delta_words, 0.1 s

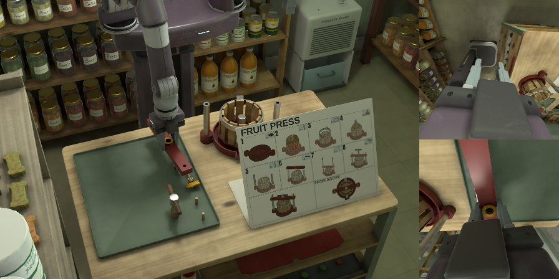R -121 1200 1226, 0 100 0, -88 -1 -47, 34. L 285 1036 1752, 0 100 0, 20 0 -98, 36. Base. Camera 2173, 0 69 72, 100 -1 0

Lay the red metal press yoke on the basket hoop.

R right 38 up 42 away 19 ccw 10 close 10 L right 1 tipaway 0 B500500500
